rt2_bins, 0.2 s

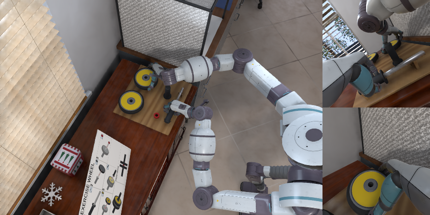R 939 -482 52, 45 9 -89, 16 -99 -2, 119, tips 21 -27 144, 30 144 145, 6 141 148. L 755 -270 52, 33 -8 -94, -91 23 -34, 27, tips 22 -35 153, 30 -82 155, 6 -82 154. Base. Camera 710 510 1599, 7 -46 -89, -98 -18 2

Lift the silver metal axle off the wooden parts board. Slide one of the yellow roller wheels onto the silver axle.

0 127 130 141 121 126 131 0 129 146 133 128 112 133 128 120 130 129 130 136 127 129 128 228 128 128 128 128 128 128 128 128 128 128 128 128
